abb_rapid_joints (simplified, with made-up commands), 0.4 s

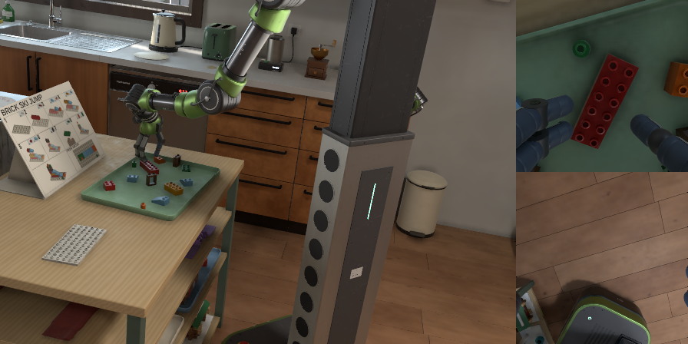R joints 67 4 89 40 -96 81, 307 -570 98, 4 -6 -100, -83 -56 0, 126, tips 0 -75 146, 12 74 147, -12 74 147. L joints 23 20 61 42 -83 81, 577 344 62, 5 -1 -100, 35 -94 2, 45, tips 0 32 146, 12 -31 146, -12 -30 147. Torso joints 771. Base. Camera -1173 1130 814, 75 -54 -38, -54 -83 12
T_ROB_R: MoveAbsJ [67.2,3.9,89.1,40.2,-96.2,80.8], v10, fine, tool0;
T_ROB_R: g_MoveTo 126.1;
T_ROB_R: Set_thumb [0.0,-74.8,145.6];
T_ROB_R: Set_index [11.5,73.6,146.7];
T_ROB_R: Set_middle [-11.5,73.6,146.7];
T_ROB_L: MoveAbsJ [22.6,20.4,60.6,41.8,-82.9,80.8], v10, fine, tool0;
T_ROB_L: g_MoveTo 45.0;
T_ROB_L: Set_thumb [0.0,31.6,145.6];
T_ROB_L: Set_index [11.5,-30.6,146.4];
T_ROB_L: Set_middle [-11.5,-30.3,146.6];
Set_torso [771.1];
Set_base [0.0,0.0,0.0];

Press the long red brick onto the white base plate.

T_ROB_L: MoveAbsJ [21.9,24.9,53.8,39.3,-89.6,71.8], v80, fine, tool0;
T_ROB_L: g_MoveTo 45.2;
T_ROB_L: Set_thumb [0.0,31.2,145.4];
T_ROB_L: Set_index [11.5,-31.0,146.4];
T_ROB_L: Set_middle [-11.5,-30.9,146.8];
